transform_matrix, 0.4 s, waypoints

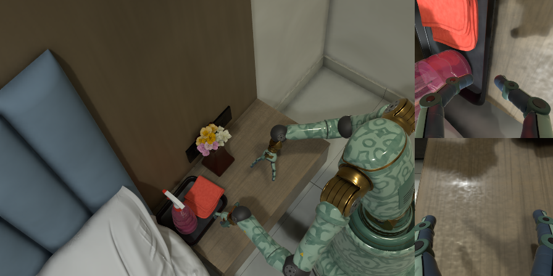R 445 120 66, -4 67 -75, 100 6 0, 83, tips 0 -50 96, 0 49 97. L 451 372 73, 55 17 -82, -82 -5 -56, 18, tips 0 15 97, 0 -14 97. Camera -84 728 1768, 40 -30 -86, -75 -65 -12
right matrix: -0.046 0.998 -0.039 0.445 0.744 0.060 0.666 0.120 0.667 0.001 -0.745 0.066; gripper: 0.083; thumb: 0.000 -0.050 0.096; index: 0.000 0.049 0.097
left matrix: 0.137 -0.825 0.549 0.451 -0.984 -0.051 0.170 0.372 -0.112 -0.563 -0.818 0.073; gripper: 0.018; thumb: 0.000 0.015 0.097; index: 0.000 -0.014 0.097

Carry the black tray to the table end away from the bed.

right matrix: -0.046 0.998 -0.039 0.444 0.744 0.060 0.666 0.120 0.667 0.001 -0.745 0.066
left matrix: 0.137 -0.825 0.549 0.481 -0.984 -0.051 0.170 0.372 -0.112 -0.563 -0.819 0.021
